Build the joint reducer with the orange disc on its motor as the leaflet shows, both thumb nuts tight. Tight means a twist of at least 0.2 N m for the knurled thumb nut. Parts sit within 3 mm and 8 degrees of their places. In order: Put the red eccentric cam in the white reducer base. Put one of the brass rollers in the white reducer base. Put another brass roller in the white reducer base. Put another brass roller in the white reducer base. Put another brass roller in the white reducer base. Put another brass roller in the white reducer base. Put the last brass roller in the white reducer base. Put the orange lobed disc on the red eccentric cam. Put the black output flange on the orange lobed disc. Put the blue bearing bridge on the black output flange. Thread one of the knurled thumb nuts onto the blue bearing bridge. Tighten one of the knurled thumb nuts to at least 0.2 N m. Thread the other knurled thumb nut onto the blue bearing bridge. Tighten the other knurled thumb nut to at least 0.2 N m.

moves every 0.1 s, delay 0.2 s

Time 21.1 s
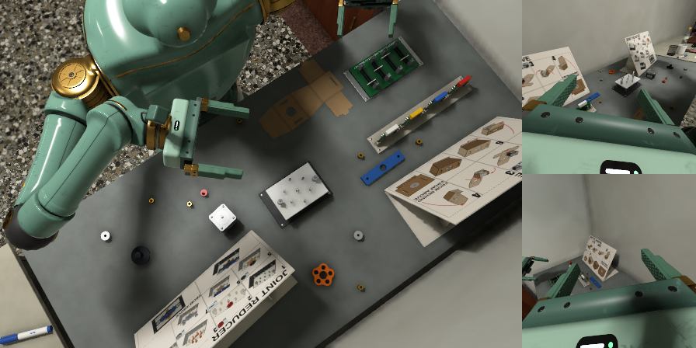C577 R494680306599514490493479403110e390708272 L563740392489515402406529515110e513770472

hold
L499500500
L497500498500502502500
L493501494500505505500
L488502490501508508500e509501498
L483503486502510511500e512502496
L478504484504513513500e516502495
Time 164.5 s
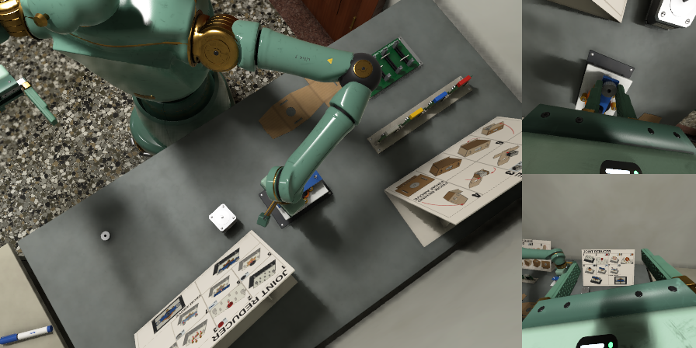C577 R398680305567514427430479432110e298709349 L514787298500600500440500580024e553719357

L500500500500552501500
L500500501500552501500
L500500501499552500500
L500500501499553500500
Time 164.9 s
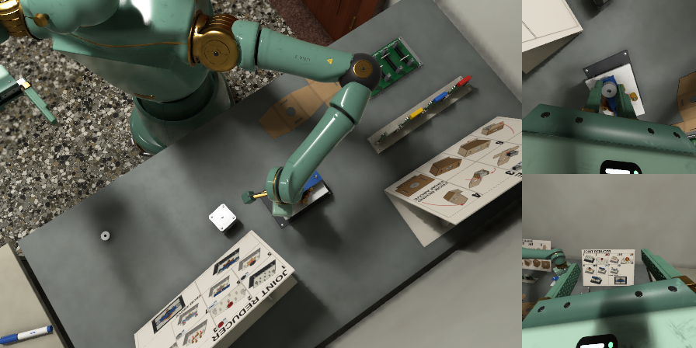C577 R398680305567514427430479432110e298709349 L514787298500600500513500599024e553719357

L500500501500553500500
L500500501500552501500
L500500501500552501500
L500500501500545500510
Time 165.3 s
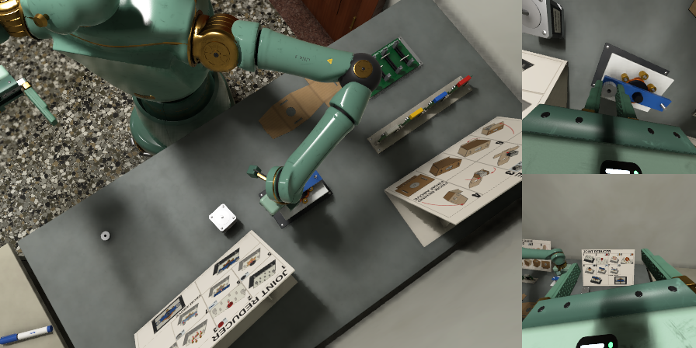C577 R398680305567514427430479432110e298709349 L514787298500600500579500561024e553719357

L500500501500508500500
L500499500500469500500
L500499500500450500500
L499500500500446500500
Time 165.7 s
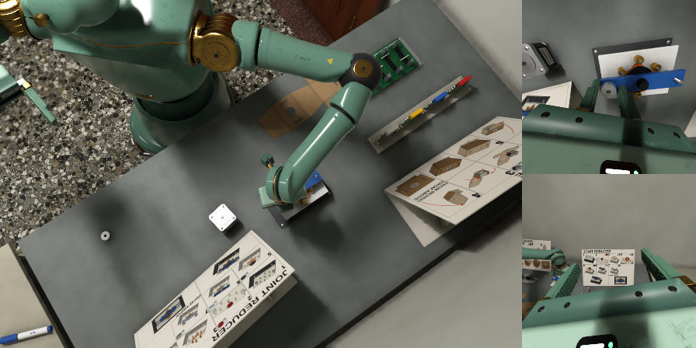C577 R398680305567514427430479431110e298709349 L514787298500600500595500532034e553719357

L500500500500446500500
L500499500500446500500
L500499500500446500500
L500499501500446500500
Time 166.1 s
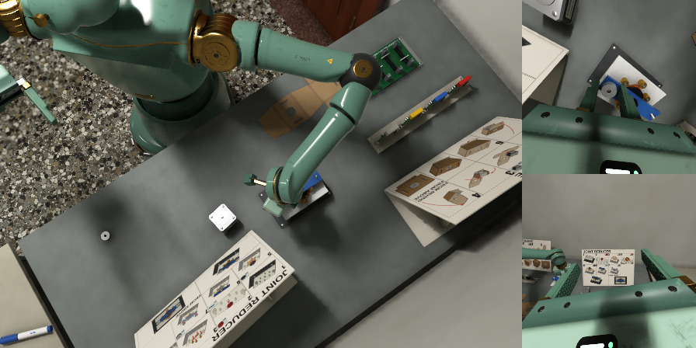C577 R398680305567514427430479431110e298709349 L514787298500600500544500590034e553719357

L500500501500446500500
L500500500500447500500
L500499500500447500500
L500499500501446500500
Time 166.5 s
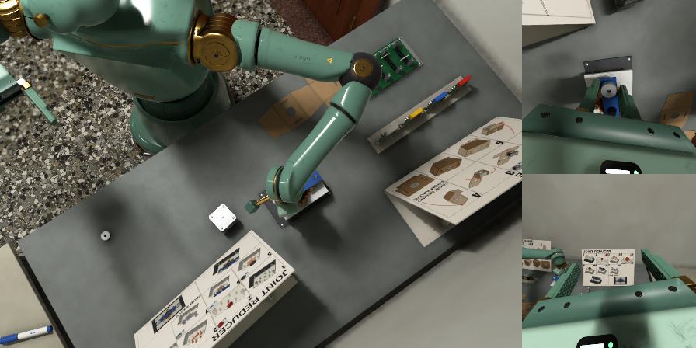C577 R398680305567514427430479431110e298709349 L514787298500600500466500594034e553719357

L500499501501446500500
L500500500500446499500
L500500500500447499500
L500500501500447500500
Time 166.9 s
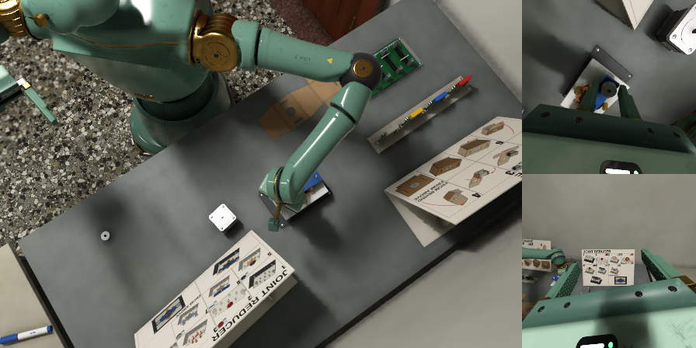C577 R398680305567514427430479431110e298709349 L514787298500600500409500541034e553719357

L500499501500446500500
L500499501500446500500
L500499500500446500500
L500500500501446500500
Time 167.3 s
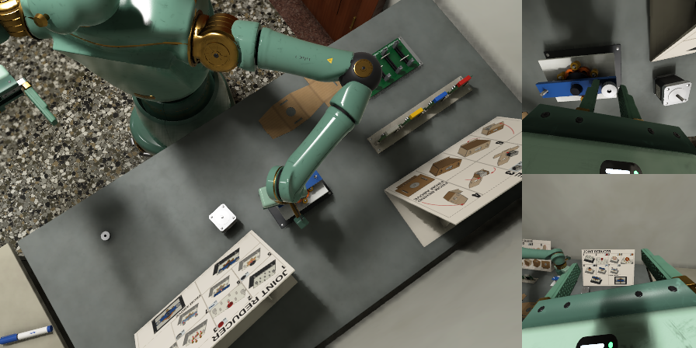C577 R398680305567514427430479431110e298709349 L514787298500600500407500463034e553719357

L500500500501447500500
L500500500500447499500
L500499501500446499500
L500499501500446500500
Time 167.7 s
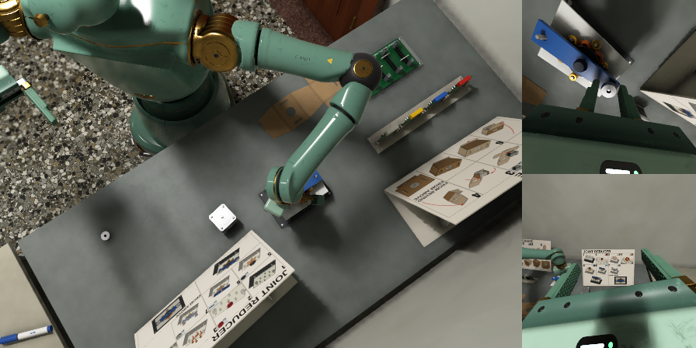C577 R398680305567514427430479431110e298709349 L514787298500600500462500407034e553719357

L500499500500447500500
L500500500501447500500
L500500501501446500500
L500500501500450500500
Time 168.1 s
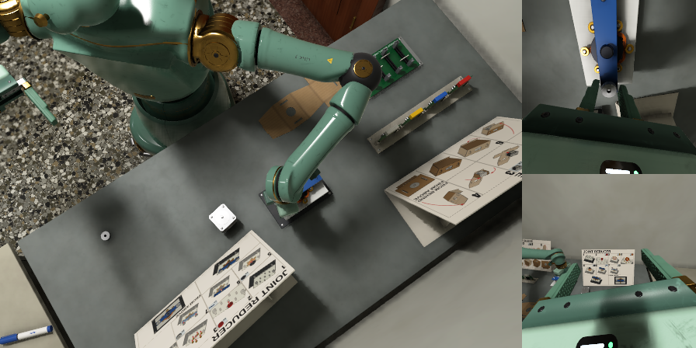C577 R398680305567514427430479431110e298709349 L514787298500600500540500408034e553719357

L500499501500469500500
L500499500500488500500
hold
hold
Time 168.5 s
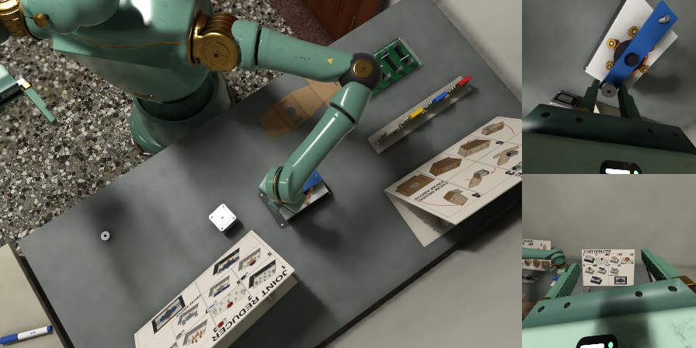C577 R398680305567514427430479431110e298709349 L514787298500600500584500445034e553719357

L499499501500509500478
L499499502500518500500
L500500502500533501500
L500500502500545501500
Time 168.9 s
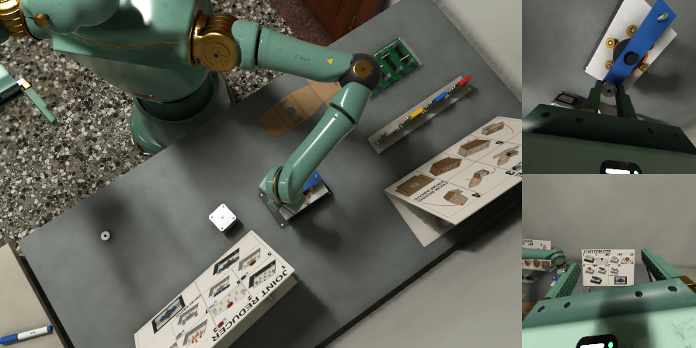C577 R398680305567514427430479431110e298709349 L514787298500600500579500439025e553719357

L500500501500551500500
L500500501500553500500
L500500501500553500500
L500500501499552500500
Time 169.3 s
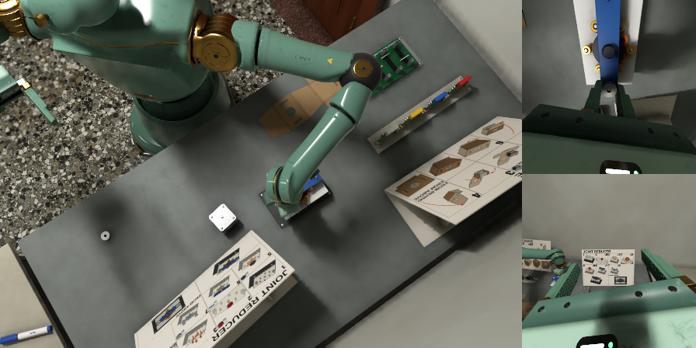C577 R398680305567514427430479432110e298709349 L514787298500600500525500403025e553719357

L500500501499552500500
L500500501500552500500
L500500501500552500500
L500500501500552501500
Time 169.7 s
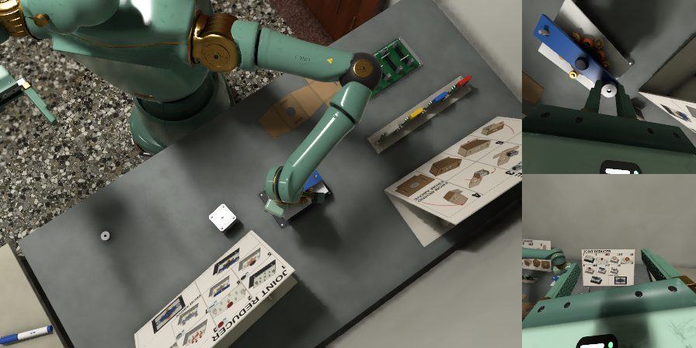C577 R398680305567514427430479431110e298709349 L514787298500600500450500414025e553718357

L500500501500552501500
L500500501500553500500
L500500501499553500500
L500500501499552501500
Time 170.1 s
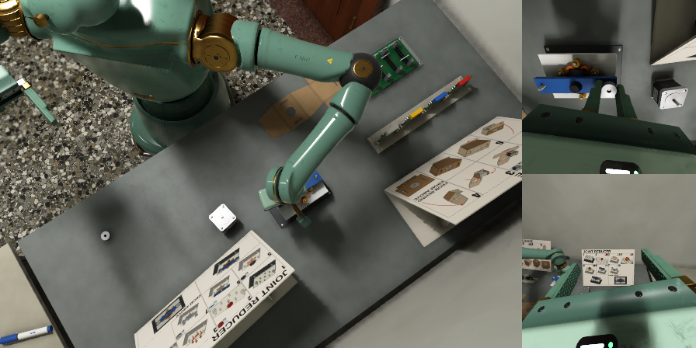C577 R398680305567514427430479431110e298709349 L514787298500600500404500474025e553718357

L500500501500552501500
L500500501500552500500
L500500501500552500500
L499500501500552500500
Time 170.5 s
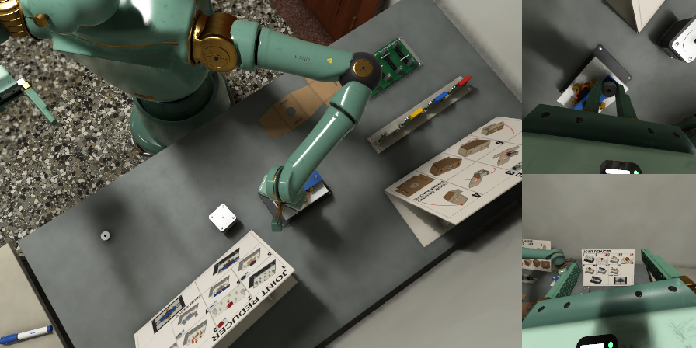C577 R398680305567514427430479431110e298709349 L514787298500600500413500549025e553718357

L499500501500552501500
L499500501500553501500
L500500501500553500500
L500500501500552500500
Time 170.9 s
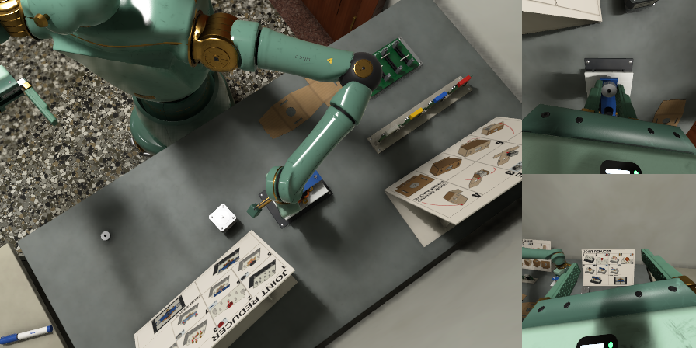C577 R399680305567514427430479431110e299709349 L514787298500600500473500596025e553718357

L499500501500552501500
L499500501500552501500
L499500502500552500500
L499500502499552500500
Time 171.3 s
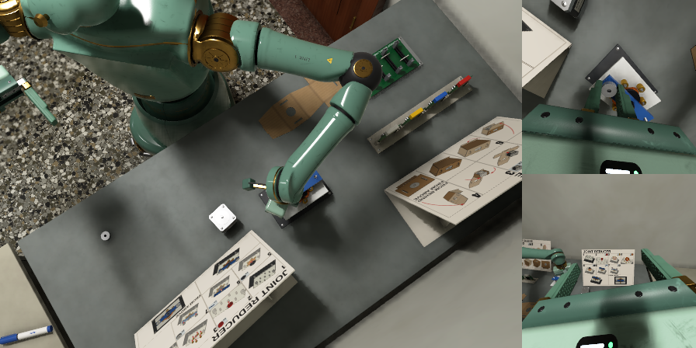C577 R398680305567514427430479431110e298709349 L514787298500600500549500587025e553718357

L499500502500552501500
L500500502500545501510
L500500501500509500509
L500500500500469500500
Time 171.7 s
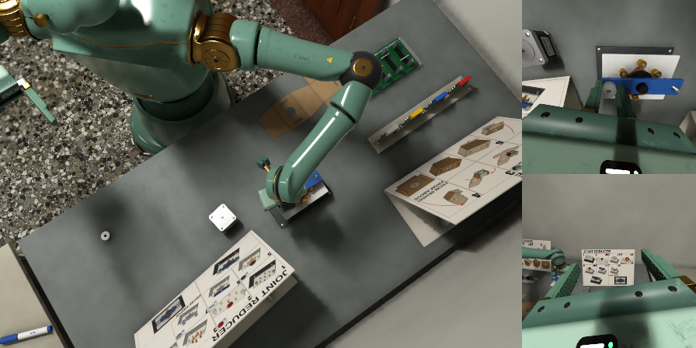C577 R398680305567514427430479431110e298709349 L514787298500600500596500530026e553717357

L500500500501450500500
L500499500501446500500
L500499500500446500500
L500500501500446500500
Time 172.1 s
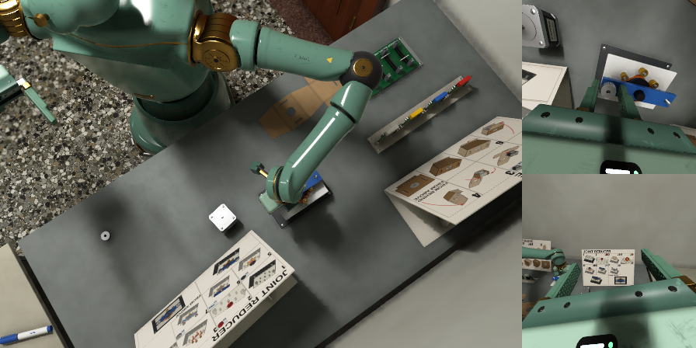C577 R398680305567514427430479431110e298709349 L514788298500600500575500566034e553717357

L500500501500446500500
L500499500500446499500
L500499500500447499500
L499500500500447500500
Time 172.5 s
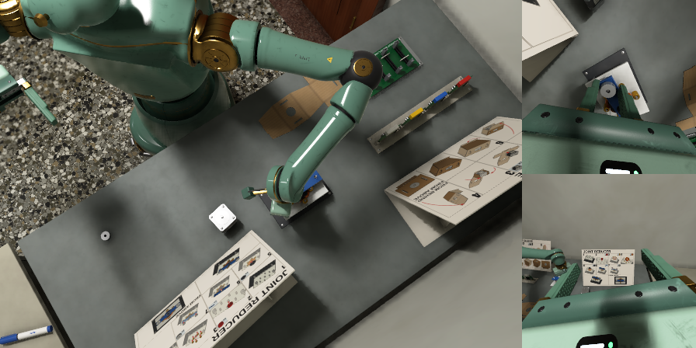C577 R398680305567514427430479431110e298709349 L514788298500600500504500600034e553717357

L500500500500446500500
L500499500500446500500
L500499501500446500500
L500499501500446500500
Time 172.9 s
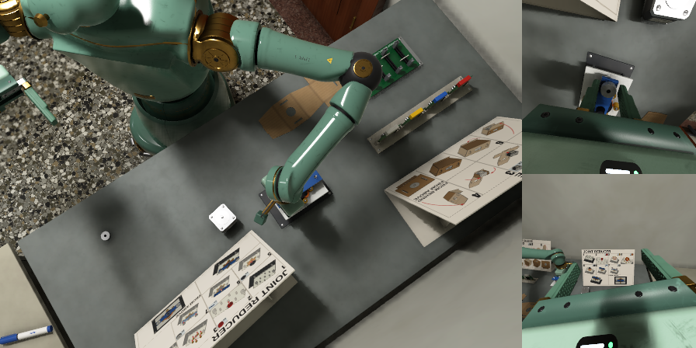C577 R398680305567514427430479431110e298709349 L514788298500600500431500572034e553717357

L500500500501447500500
L500500500501447500500
L500500501500446500500
L500499501500446499500
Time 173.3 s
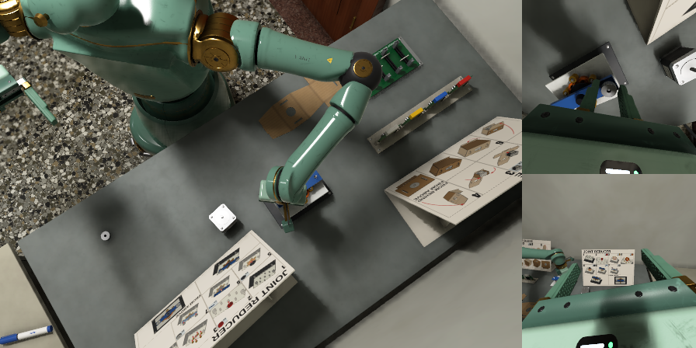C577 R398680305567514427430479431110e298709349 L513788298500600500400500501034e553718357

L500499501500446499500
L500500500500447500500
L500500500500447500500
L500499500501446500500
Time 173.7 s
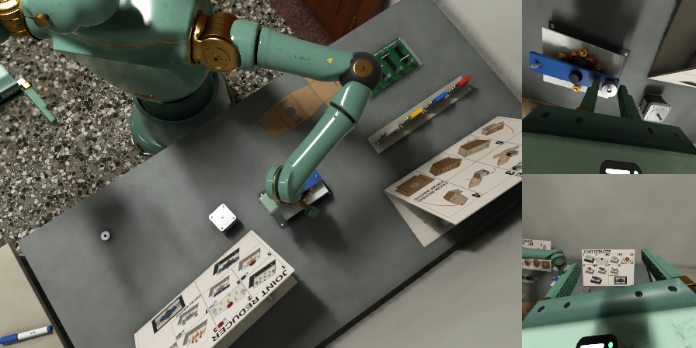C577 R398680305567514427430479431110e298709349 L513788298500600500430500428034e553718357

L500499501501446500500
L500500501500446500500
L500500501500446500500
L500499500501447500500
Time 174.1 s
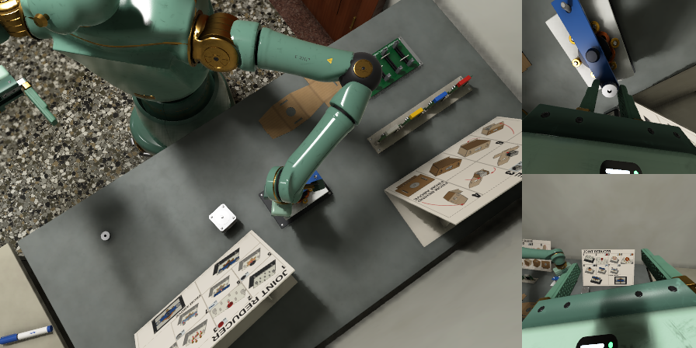C577 R398680305567514427430479431110e298709349 L514788298500600500503500400034e553718357

L500499500501447500500
L500500500500450500500
L500500501500468499500
L500499501
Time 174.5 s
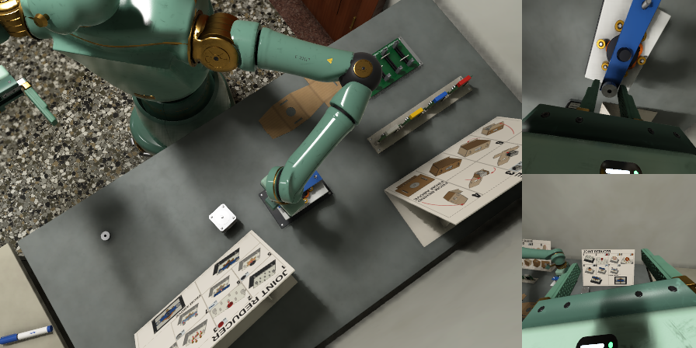C577 R398680305567514427430479431110e298709349 L513788298500600500573500432034e553718357

hold
hold
L500500500500508501479
L501499500500518501500
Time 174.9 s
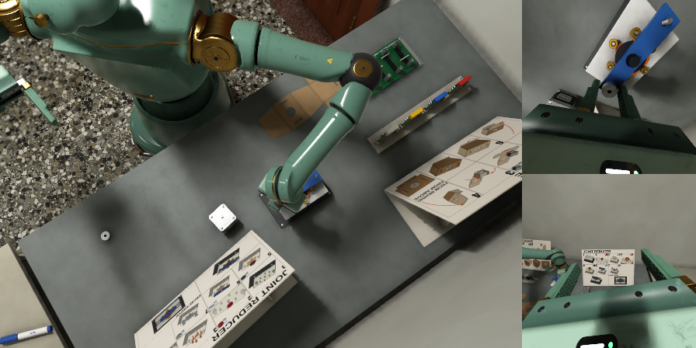C577 R398680305567514427430479431110e298709349 L514788298500600500585500447034e553718357

L501499500500532501500
L500499501499545500500
L500499501499551500500
L500499501500552500500
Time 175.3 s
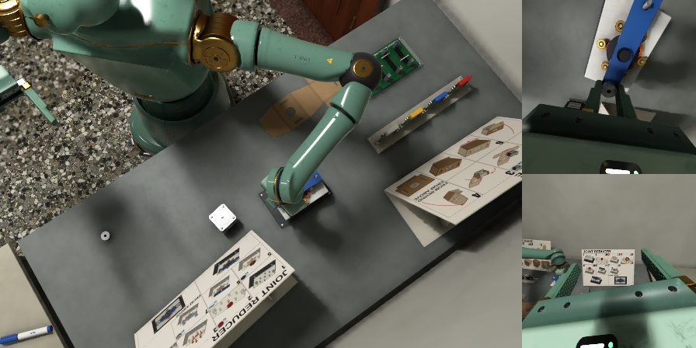C577 R398680305567514427430479432110e298709349 L514788298499600500561501421025e553718357

L500499501500552500500
L500499501500552500500
L500499501500553501500
L500499501500553501500
